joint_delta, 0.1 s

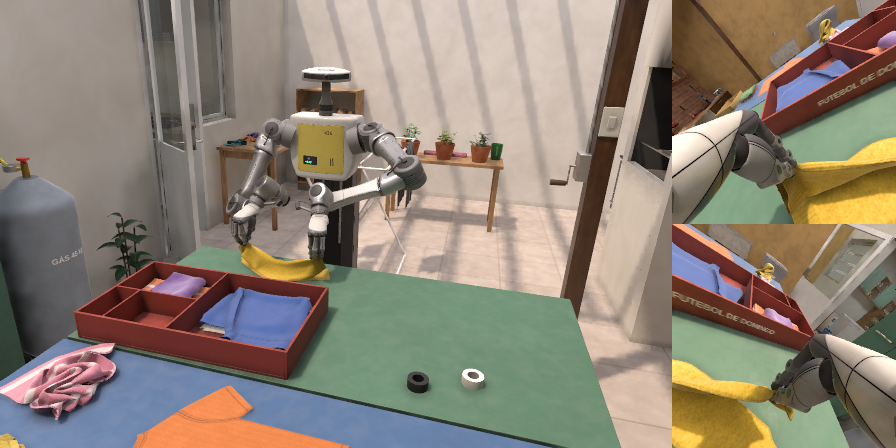R joints 28 19 -43 115 -10 -108 70, 596 -143 904, 11 -5 -99, 89 -43 12, 0, tips 17 41 136, 26 53 135, 6 54 136, -11 51 131. L joints 69 50 -95 120 24 -84 116, 623 153 904, 12 3 -99, -95 -28 -12, 0, tips 17 -44 134, 25 -50 134, 9 -55 137, -12 -52 131. Torso joints 753. Base. Camera 2098 689 1595, -90 -28 -34, -30 95 2

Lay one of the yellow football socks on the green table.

R479500479504466504515500t505539481i493480490m500488493r500501500 L481492489508468478519500t504466483i494517491m496515492r500499500 B500500500
